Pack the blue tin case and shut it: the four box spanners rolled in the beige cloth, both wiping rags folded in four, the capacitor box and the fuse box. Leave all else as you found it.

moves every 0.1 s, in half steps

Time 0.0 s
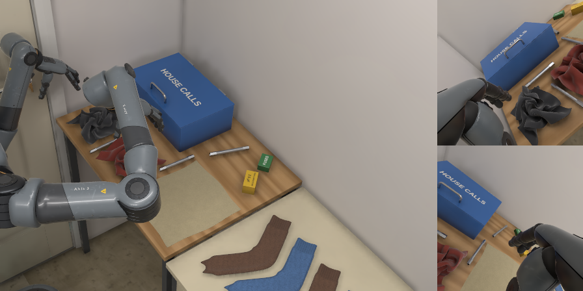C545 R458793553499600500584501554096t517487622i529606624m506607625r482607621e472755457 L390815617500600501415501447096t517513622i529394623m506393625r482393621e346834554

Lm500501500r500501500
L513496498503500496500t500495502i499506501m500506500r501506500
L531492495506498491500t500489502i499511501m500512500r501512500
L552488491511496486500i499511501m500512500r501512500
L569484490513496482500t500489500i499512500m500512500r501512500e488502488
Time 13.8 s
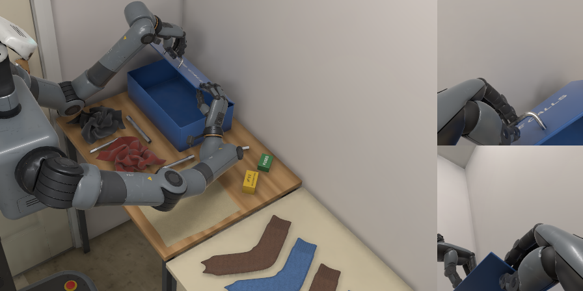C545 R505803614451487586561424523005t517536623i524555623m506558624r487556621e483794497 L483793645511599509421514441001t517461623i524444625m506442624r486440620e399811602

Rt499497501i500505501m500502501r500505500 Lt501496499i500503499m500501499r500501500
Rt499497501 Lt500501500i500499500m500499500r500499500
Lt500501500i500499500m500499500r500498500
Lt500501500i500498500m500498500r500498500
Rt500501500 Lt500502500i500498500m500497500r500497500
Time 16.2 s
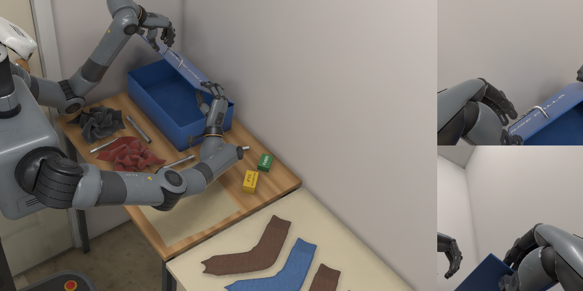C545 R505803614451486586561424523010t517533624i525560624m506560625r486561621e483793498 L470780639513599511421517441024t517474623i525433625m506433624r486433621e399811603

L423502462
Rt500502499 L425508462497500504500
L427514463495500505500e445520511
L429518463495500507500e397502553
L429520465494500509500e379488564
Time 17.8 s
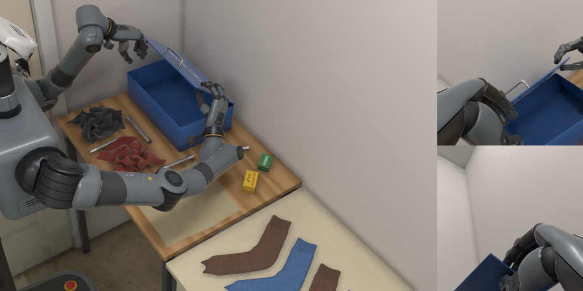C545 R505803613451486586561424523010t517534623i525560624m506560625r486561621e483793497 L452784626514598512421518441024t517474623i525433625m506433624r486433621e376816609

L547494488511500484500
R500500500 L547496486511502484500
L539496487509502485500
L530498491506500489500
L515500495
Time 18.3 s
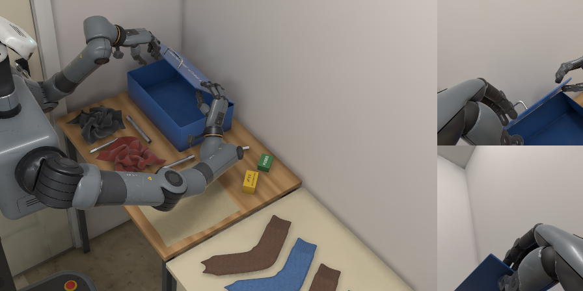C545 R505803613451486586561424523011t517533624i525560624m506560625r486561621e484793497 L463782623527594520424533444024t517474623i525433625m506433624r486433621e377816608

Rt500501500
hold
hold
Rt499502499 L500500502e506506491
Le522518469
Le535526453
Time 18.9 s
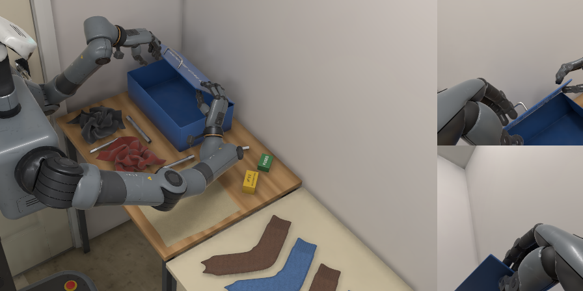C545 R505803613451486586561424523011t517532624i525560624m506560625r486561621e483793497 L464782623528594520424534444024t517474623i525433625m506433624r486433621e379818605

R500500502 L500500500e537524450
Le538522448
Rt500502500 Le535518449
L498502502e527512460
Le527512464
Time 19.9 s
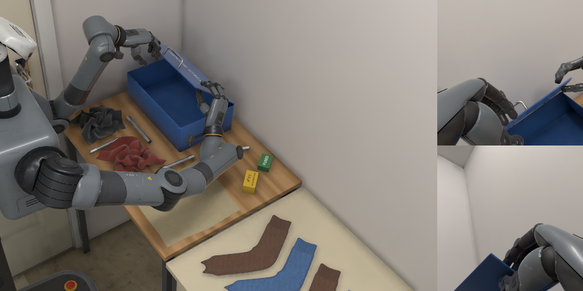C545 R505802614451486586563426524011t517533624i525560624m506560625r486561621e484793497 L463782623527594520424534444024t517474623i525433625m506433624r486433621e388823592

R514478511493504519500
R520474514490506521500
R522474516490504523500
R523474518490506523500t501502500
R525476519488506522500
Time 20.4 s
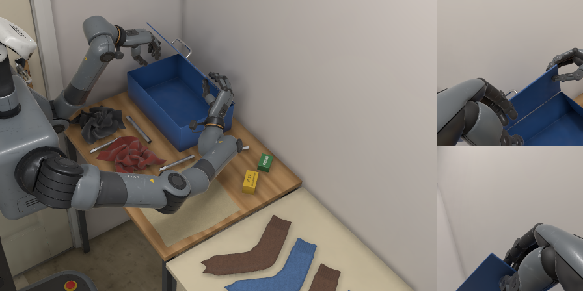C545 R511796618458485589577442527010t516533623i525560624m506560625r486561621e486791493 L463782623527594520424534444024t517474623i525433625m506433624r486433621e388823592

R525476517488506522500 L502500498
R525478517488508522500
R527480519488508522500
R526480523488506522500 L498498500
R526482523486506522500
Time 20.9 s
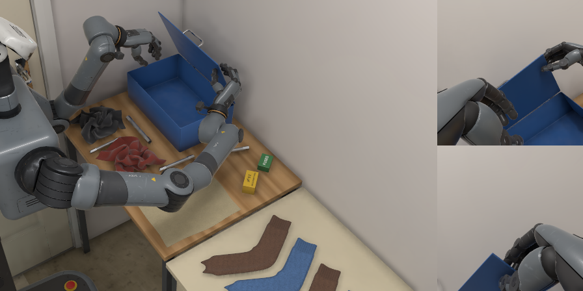C545 R518791623465487593588461527010t517533624i525560624m506560625r486561621e488788493 L464783623527594520424534444024t517474623i525433625m506433624r486433621e388823592

R529486521486508522500t501501499
R529486521486508522500
R529488521486508522500
R531490522486508520500
R530494524486508520500
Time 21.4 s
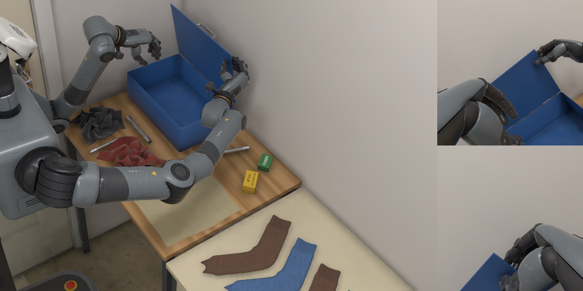C545 R526787629473493596595484525010t517534623i525560624m506560625r486561621e489783497 L463782623527594520424534444024t517474623i525433625m506433624r486433621e389823592

R530494524486508520500
R525496519487506516500t500500501
R520496514490504512500
R511498506t499499501
R504500503498502502500
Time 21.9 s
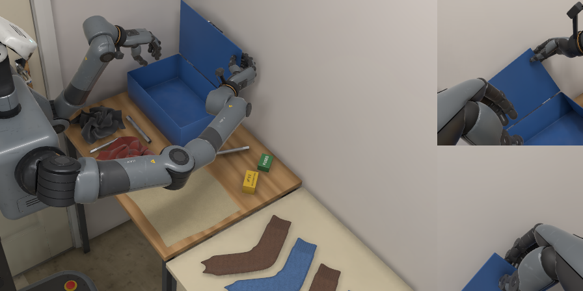C545 R532786634479500598598501521010t517534624i525560624m506560625r486561621e488777502 L463782623527594520424534444024t517474623i525433625m506433624r486433621e388823592

L500500500
hold
R500498500
R504498503500502502500
R509498506497502506500
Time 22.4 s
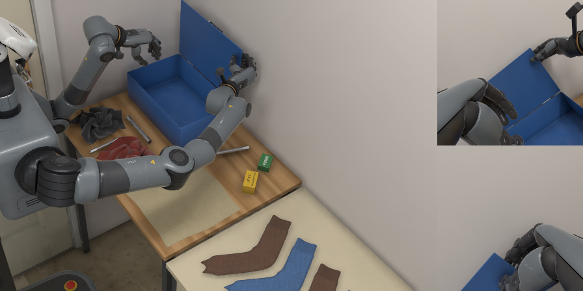C545 R533786635480501598598502520011t517533624i525560624m506560625r486561621e488778502 L464782623527594520424534444024t517474623i525433625m506433624r486433621e388823592

R509500508495502507500
R509498506495502505500
R505500505
hold
hold
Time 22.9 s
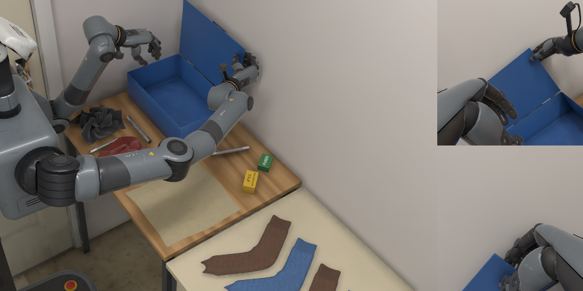C545 R535787636481503598598506519011t516533624i525560624m506560625r486561621e488773505 L463782623527594520424534444024t517474623i525433625m506433624r486433621e388823592

hold
Rt500501499
Rt501499499i500502500m500502500r500502500
Rt501494499i501506500m500506500r499506500
hold
Rt500496500
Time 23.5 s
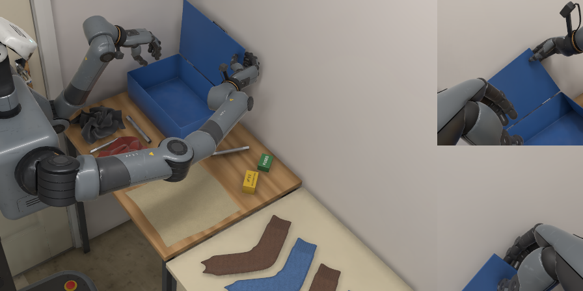C545 R535787636481503598598506519021t517528623i525565624m506565625r486566621e488773505 L464782623527594520424534444024t517474623i525433625m506433624r486433621e388823592

hold
hold
Rm500501500
hold
Rm500502500
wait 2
R511500484
R524500466
R534500447 L502500498
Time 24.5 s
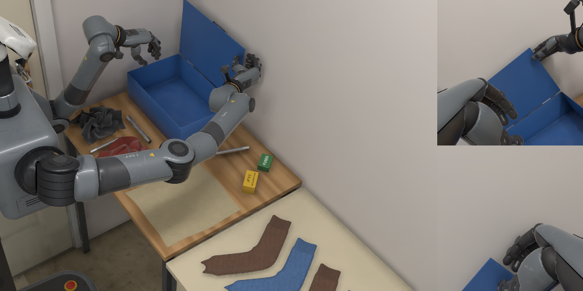C545 R537787633481503598598506519023t517527623i525566624m506566624r486567621e490772502 L463782623528594520424534444024t517474623i525433625m506433624r486433621e388823592

R534500435500500502500m500502500
R508502430500498502500m500500501
R476500431500496500500m500499500
R459496432500494500500
R457494433500494498500
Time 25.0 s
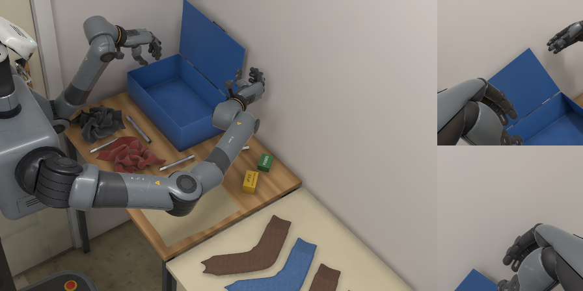C545 R537787614479503598598508520023t517527623i525566624m506567625r486567621e494782481 L464782623527594520424534444024t517474623i525433625m506433624r486433621e389823592

R455494433500494498500 L498500500
R457494433
R457494433502494500500
R457496433
R457496433500494500500
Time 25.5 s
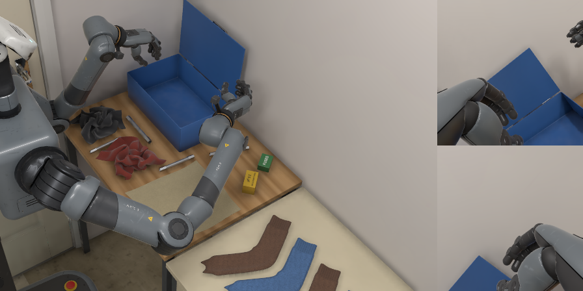C545 R527785598476503597597507524023t517527623i525566624m506566625r486567621e489795460 L464783623528594520424534444024t517474623i525433625m506433624r486433621e388823592

R457496435500494500500
R465496447e491486437
R474498463502496500500e496482455
R485500481e498488475
R495502495e499496492
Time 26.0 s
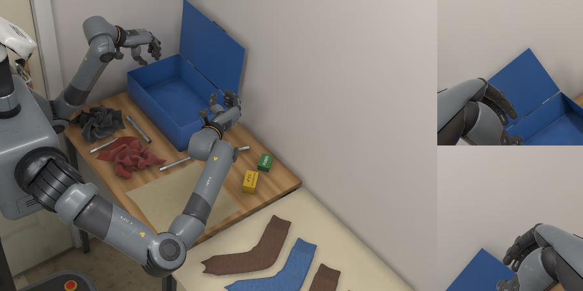C545 R518784583473503596596507527023t517527623i525566624m506566625r486567621e486793447 L463782622528594520424534444024t517474623i525433625m506433624r486433621e388823592

Re502494498
hold
hold
hold
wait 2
R500500498
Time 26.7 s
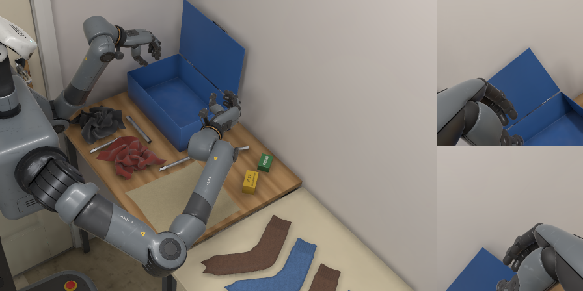C545 R518784583473503596596507527023t517527623i525566624m506566625r486567621e486793446 L464783623527594520424534444024t517474623i525433625m506433624r486433621e388823592

hold
hold
R500498500
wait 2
R496494501503498505500
R489486504510496512500
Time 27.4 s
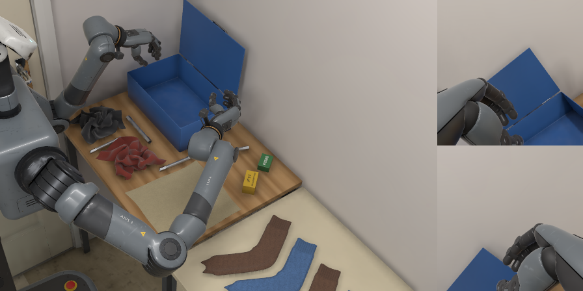C545 R518784583472501596596508528023t517527623i525566624m506566625r486567621e486792446 L464783623527594520424534444024t517474623i525433625m506433624r486433621e388823592

R482476509517494519500
R478464510524494527500e494520513
R476452510530492536500e491526517
R474444510535490545500e493522517
R479436506542488552500e494522521
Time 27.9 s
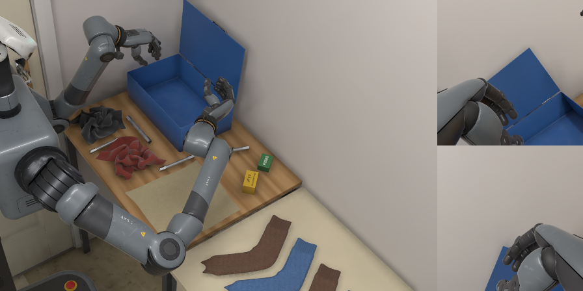C545 R513773585470474592590524537023t517527623i525566624m506566625r486567621e485796450 L464782623527594520424534444024t517474623i525433625m506433624r486433621e388823592

R486430500548488559500
R497432493551488568500e490526525
R508432487556488575500e492520525
R524438480559488581500e489526530
R539456476559488590500e484532534
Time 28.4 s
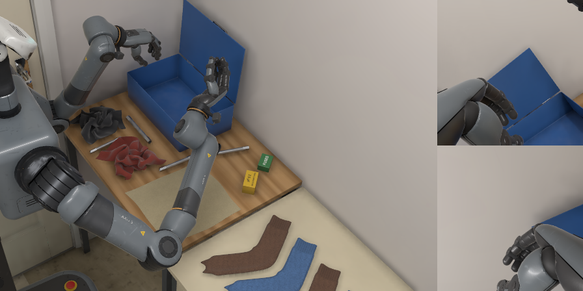C545 R514751582500419559555550567023t517527623i525566624m506566625r486567621e482804457 L463783623527594520424534444024t517474623i525433625m506433624r486433621e388823592

R553478475560488596500e482534535
R561504478557490600500e477534537
R564530483556492605500e475532540
R558560492554492609500e473530540
R548590504551492613500e470530541
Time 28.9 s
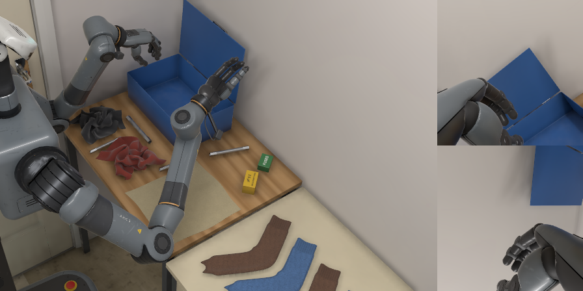C545 R531753575568430521507535593023t517527623i525566624m506566625r486567621e476812467 L464782623527594520424534444024t517474623i525433625m506433624r486433621e388823592

R529612517545494616500e470528543
R503626529538494616500e470526541
R484632536529496611500e475520540
R483620529513500596500e486506534
R493602519500500581500
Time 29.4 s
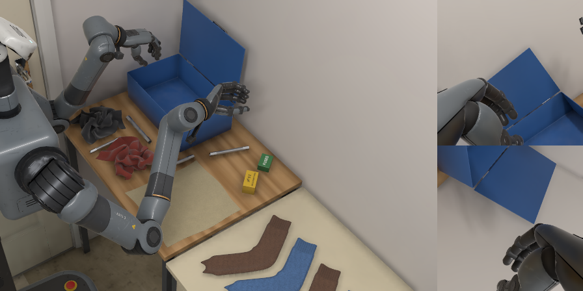C545 R535792582595527513489492599023t517527623i525566624m506566625r486567621e469818478 L463782623527594520424534444024t517474623i525433625m506433624r486433621e388823592

R498586510490498569500
R493574507485494560500
R482564507484492554500
R473552505485490552500
R465542504488488547500e516482513
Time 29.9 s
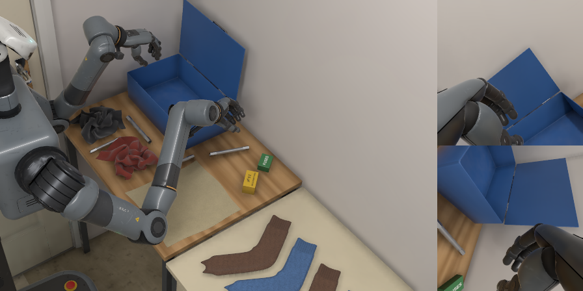C545 R531814584565576511487498599023t517527623i525566624m506566625r486567621e472814483 L464783623527594520424534444024t517474623i525433625m506433624r486433621e388823592

R461532503488486543500e516484511
R461524501489486539500e512484512
R463516502490486533500e510486512
R465510500493486527500e508488510
R470506499494488521500e507492507
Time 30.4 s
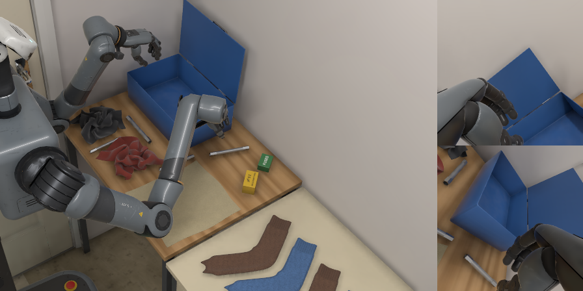C545 R519821585535593509474500596023t517527623i525566624m506566625r486567621e476810486 L464783623527594520424534444024t517474623i525433625m506433624r486433621e388823592

R476502500495492517500e505492507
R484500499496494513500
R490500500499496508500
hold
R498500500
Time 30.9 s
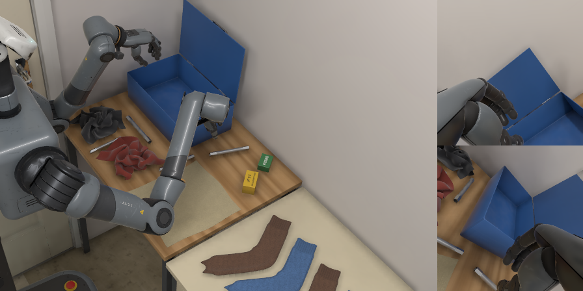C545 R514821585525597508468500595023t517527623i525566624m506566625r486567621e476809487 L464783623527594520424534444024t517474623i525433625m506433624r486433621e388823592

hold
hold
R505512507500500502500t500498500i500503500m500502500r500502500
R512524514497500506500t500496500i500504500m500504500r500504500
R518536524497500508500
R521542528499500508500t500498500
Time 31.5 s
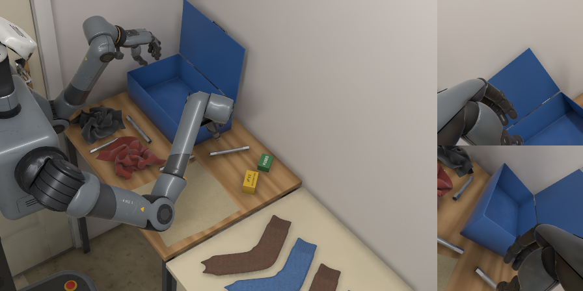C545 R516826588521598507468500595029t517524623i526569624m506569625r485570621e476807490 L463782622527594520424534444024t517474623i525433625m506433624r486433621e388823592

R521548530499500508500
R521546530497500508500
R521546530496500509500
R521546532498500510500e507466538
R521548530499500508500e510458536
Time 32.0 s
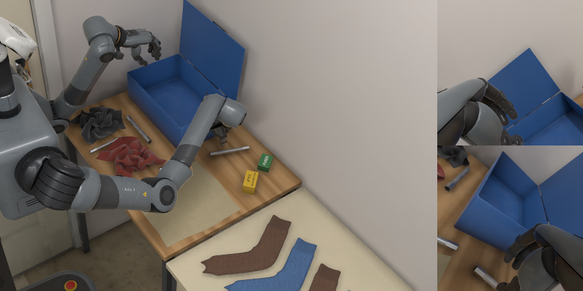C545 R522839596512599504468500595030t517523623i526570624m506570625r485571621e478800500 L463783623527594520424534444024t517474623i525433625m506433624r486433621e388823592

R522548526499500506500
R515552517499500504500
R506554509
R502546502
R500536500
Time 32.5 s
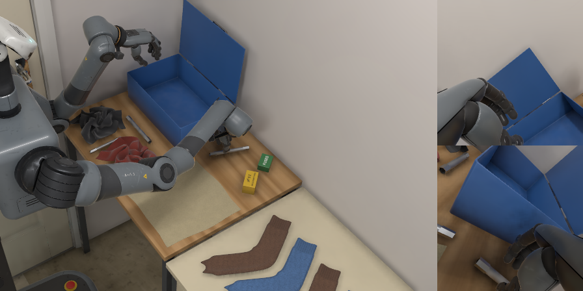C545 R525852600508600502468500595030t517523623i526570624m506570625r485571621e476793510 L463783623527594520424534444024t517474623i525433625m506433624r486433621e388823592

R502520498
hold
hold
hold
R500502498
R500506498
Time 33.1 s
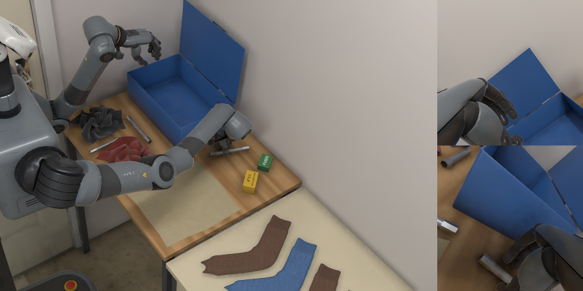C545 R525856600509600503468500595030t517523623i526570624m506570625r485571621e475793511 L463783623527594520424534444024t517474623i525433625m506433624r486433621e388823592

hold
hold
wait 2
Rt500503500i500498500m500497500r500497500
Rt500505500i500496500m500495500r500494500
Rm500495500
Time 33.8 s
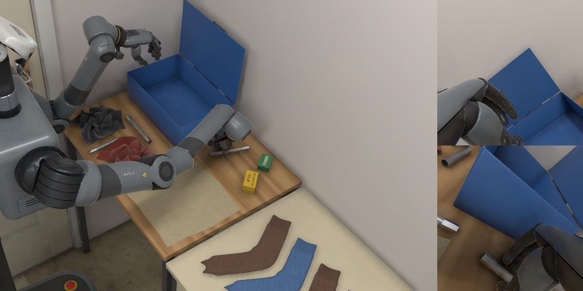C545 R525857600509600503468500595026t517526623i525568624m506568625r486568621e475793511 L464783623527594520424534444024t517474623i525433625m506433624r486433621e388823592

Rt500504500i500496500m500495500r501494500
Rt500503500i500496500m500495500r501494500
Rt500503500i500496500m500495500r501494500
Rt500503500i500496500m500495500r501494500
Rt500504500i500496500m500495500r501494500
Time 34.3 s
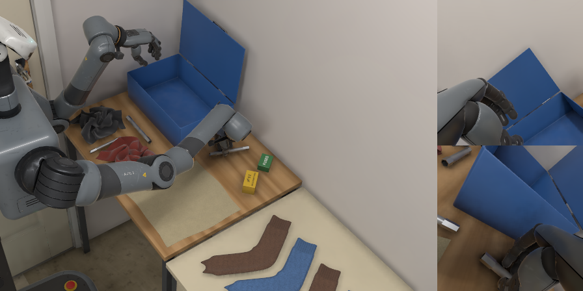C545 R525857600509600503468500595013t517531623i525562624m506560625r486558621e475793511 L464783623527594520424534444024t517474623i525433625m506433624r486433621e388823592

Rt500504500i500496500m500495500r501494500
Rt500504500i500496500m500494500r501494499
Rt500504500i500496500m500494499
Rt500499500i500496500m500500499
Ri500496500
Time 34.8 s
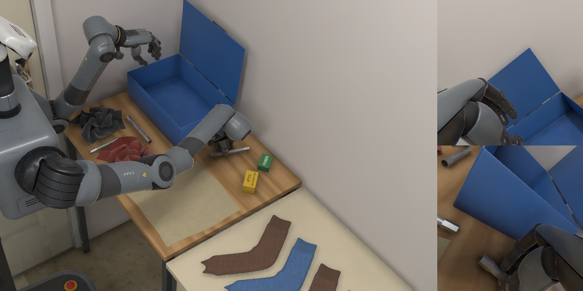C545 R525857600509600503468500595006t517533624i524556625m506556625r487551621e475792511 L463782623527594520424534444024t517474623i525433625m506433624r486433621e388823592

Ri500495500
Rt500505499i500499499m500498500r500499500
Rt501510498i500498499m500497500
hold
Rt501507498i500497499
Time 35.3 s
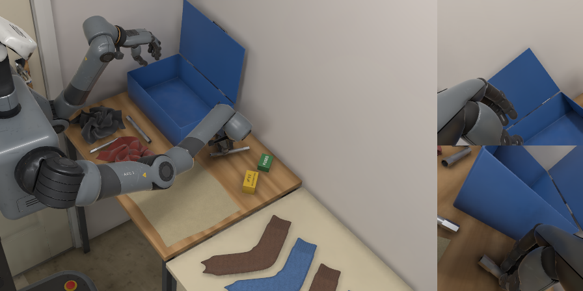C545 R525857600509600503468500595004t517536623i524556625m506555625r487550621e475793511 L463782622527594520424534444024t517474623i525433625m506433624r486433621e388823592

Rm500497498
hold
hold
R500490500
R500478498
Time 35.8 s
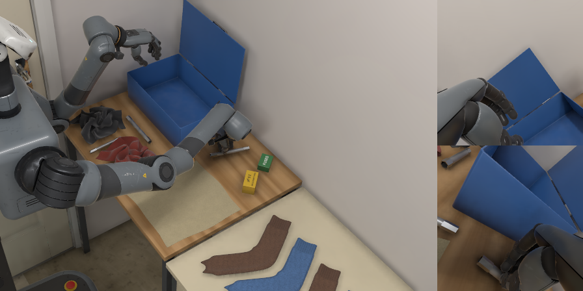C545 R525855600509600503468500595000t518539622i524554624m506553623r487550621e476793510 L464783623527594520424534444024t517474623i525433625m506433624r486433621e388823592

R499468496m500499500
R495462493t500503499r500501500
R490460486t499497502i500500501m500500502
R487462479t499499502i500498501m500498501
R486464477t499500502
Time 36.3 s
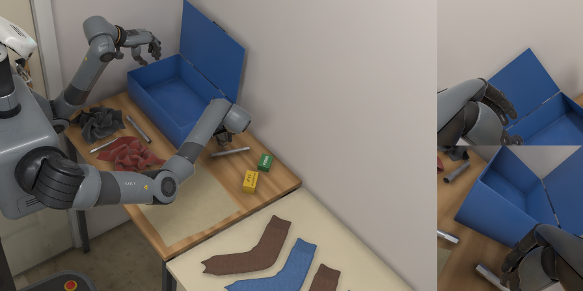C545 R523845596509600503468500595000t517538624i524553625m506552625r487551621e478798503 L463783623527594520424534444024t517474623i525433625m506433624r486433621e388823592

R486466477t500504501
R489472482t501506498i500496498m500498499
R494486491t501510497i500494498m500498499
R498496498t501506497i500496498
R500500500t500504499i500497499m500499500
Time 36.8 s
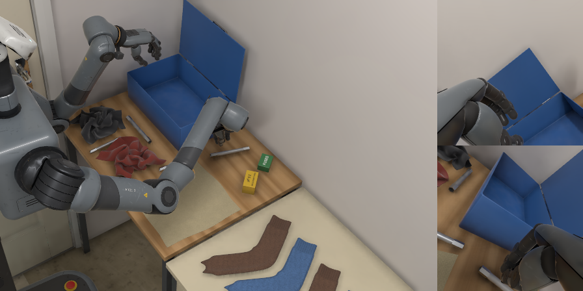C545 R521840593509600503468500595000t516541623i524552625m506551624r487551621e478801497 L464782623527594520424534444024t517474623i525433625m506433624r486433621e388823592

hold
Rt501504499
R503506505t501500499i500501500m500503500r500504501
R508514510t501491500i501508500m500510500r499508500
R513522517500498502500t500485500i501514500m500514500r499512500
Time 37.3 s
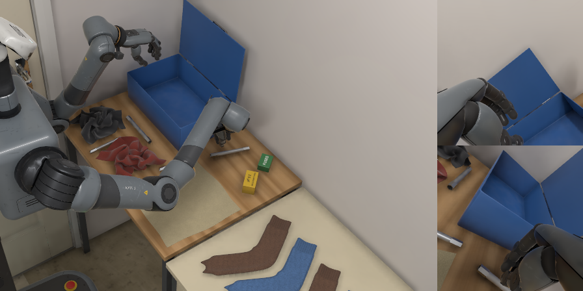C545 R522842595508600503468500595002t517537623i524555625m506556624r487556621e478800499 L463782622527594520424534444024t517474623i525433625m506433624r486433621e388823592

R519528522500496502500t500485500i501515500m500511499r499515500
R520530524i501511500m500510500
R519532522500498502500
R513534517r500502500
R506536509
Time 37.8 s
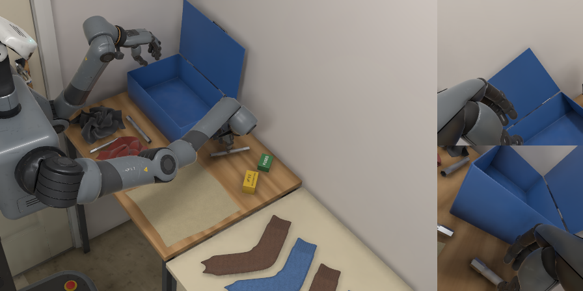C545 R527852600506600502466500594028t517525623i526569625m506569624r485569621e477788513 L464783623527594520424534444024t517474623i525433625m506433624r486433621e388823592

R501528504
R502514500e493458529
R504504499e497470516
hold
hold
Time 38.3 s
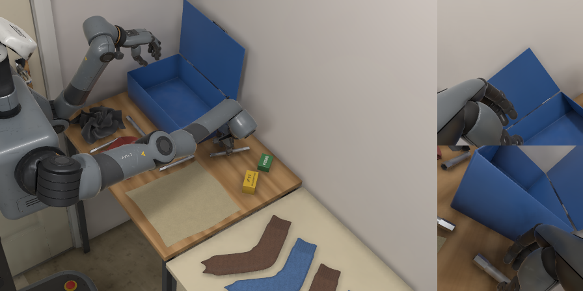C545 R527855600506600502466500594028t517524623i526569625m506569624r485569621e475780519 L463783623527594520424534444024t517474623i525433625m506433624r486433621e388823592

hold
Re510518477
R496504497500500498500
R491510494
R491510494
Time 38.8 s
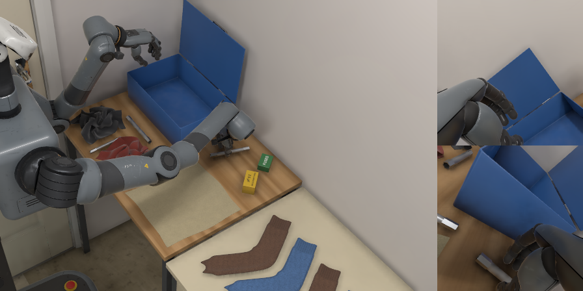C545 R526856600507600502466500594028t517524623i526569625m506569624r485569621e478787512 L464782622527594520424534444024t517474623i525433625m506433624r486433621e388823592

R490510498502500498500
R492510499
R496510499
R500508500
hold
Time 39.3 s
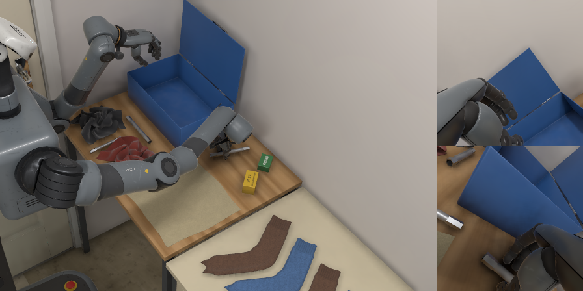C545 R525858600508600503466500594028t517524623i526569625m506569624r485569621e478790509 L464782623527594520424534444024t517474623i525433625m506433624r486433621e388823592

hold
hold
hold
R500502498
R500506498
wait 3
R500502500t500505500i500496500m500495500r500495500
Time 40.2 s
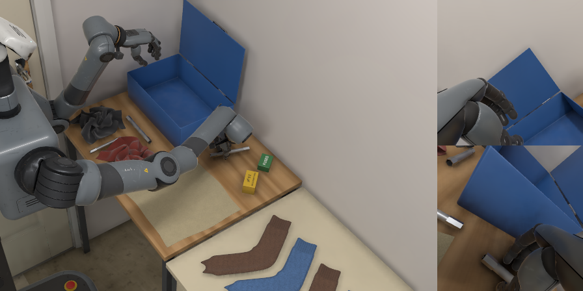C545 R525858600508600504466499594028t517524623i526569624m506569624r485569621e478790510 L463782623528594520424534444024t517474623i525433625m506433624r486433621e388823592

R500500498
Ri500496500m500495500r500495500
Rt500504500i500495500m500495500r500495500
R500500500m500495500r500495500
Rt500503500i500495500m500495500r500495500
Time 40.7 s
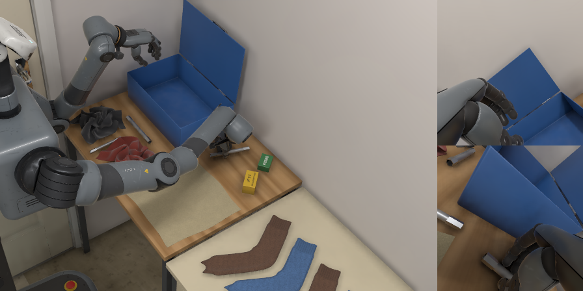C545 R525858599508600503466500594015t517531623i525563625m506561625r486562621e478790509 L463782623527594520424534444024t517474623i525433625m506433624r486433621e388823592

Rt500503500i500495500m500495500r500495500
Rt500501500i500495500m500499500r500495500
Rt500499500i499494500m500501500r500495500
Rt500506499i500497499m500498499r500496500
Rt501508498m500497499
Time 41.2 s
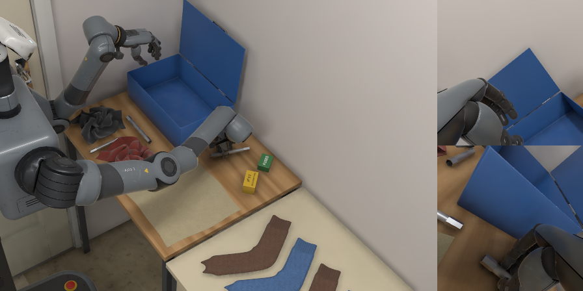C545 R525858600508600503466500594012t517530624i524558625m506559625r487555621e478790510 L463782623528594520424534444024t517474623i525433625m506433624r486433621e388823592

Rt501510498i500498498m500496499r500498500
Rt501508498i500497499r500498499
R500500500
R500492500r500497499
R498482500r500498499
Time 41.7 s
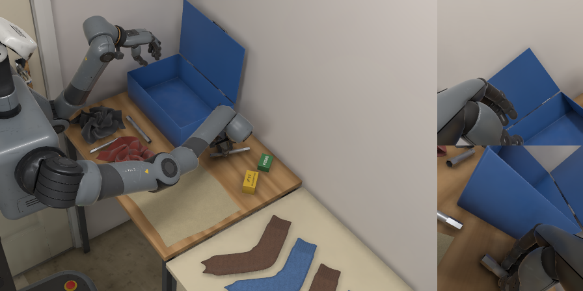C545 R525857599508600503466500594008t517533623i525558625m506557625r487553621e478790509 L463783623527594520424534444024t517474623i525433625m506433624r486433621e388823592

R496472497
R497464493i500497499m500498499
R492464488t500502499
R489468482t499496502i500501501m500500501r500500501
R486472477t499499502i500498501m500497501r500499501
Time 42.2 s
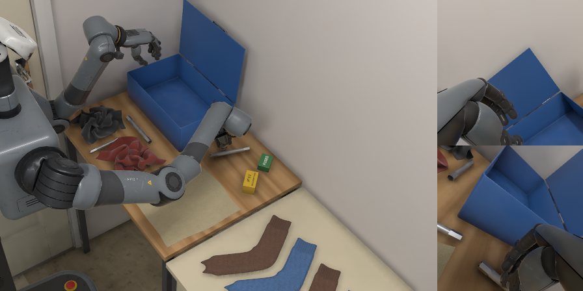C545 R523848596508600503466500594001t517538622i524556624m506555624r487552621e482794500 L464783623527594520424534444024t517474623i525433625m506433624r486433621e388823592

R486472477e516508458
R487476479t500504500i500495500m500496500
R491482484t500505500m500498500
R494492491t501506498i500497499m500498499
Rt501513496i499492497m500496498
